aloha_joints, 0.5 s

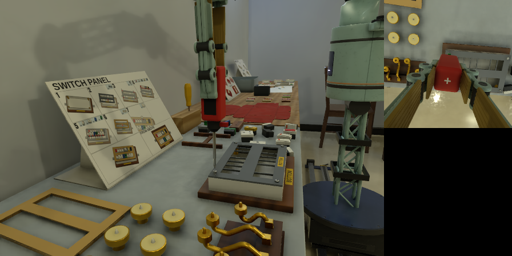R joints -68 74 38 1 67 70, 443 1009 251, -1 1 -100, -5 -100 -1, 41. Torso joints 345. Base. Camera 284 1505 304, 38 -89 -26, -92 -38 -5
[-1.179, 1.293, 0.669, 0.012, 1.177, 1.221, 0.23, 0.345, 0.000, 0.000, 0.000]

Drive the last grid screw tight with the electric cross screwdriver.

[-1.179, 1.302, 0.667, 0.012, 1.171, 1.220, 0.18, 0.345, 0.000, 0.000, 0.000]
